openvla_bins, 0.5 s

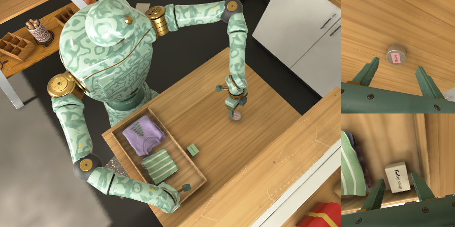R -10 367 892, 2 34 94, 61 74 -28, 54. L 329 -22 1002, 27 53 80, 67 -70 24, 76. Base. Camera 1011, -1 -34 -94

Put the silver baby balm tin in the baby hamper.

103 115 92 128 128 128 140 128 128 128 128 128 128 175 128 128 128
